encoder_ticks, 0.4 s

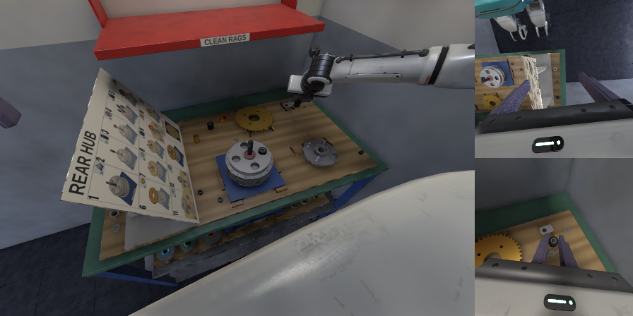R joints 103 64 -121 93 50 -56 -98, 606 -506 100, 56 -38 -74, -57 -82 0, 24. L joints 151 39 -120 96 136 -99 48, 386 212 382, 0 0 -100, 0 100 0, 128. Torso joints 339. Base. Head -24 52. Camera 139 -30 501, 57 -25 -79, -40 -92 0
3225,2780,669,3102,2618,1412,928,24,3770,2489,678,3144,3591,923,2597,128,339,0,0,2048,1778,2637

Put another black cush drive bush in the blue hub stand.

3300,2801,666,3330,2600,1237,1045,0,3770,2490,678,3144,3591,923,2598,128,339,0,0,2048,1779,2637
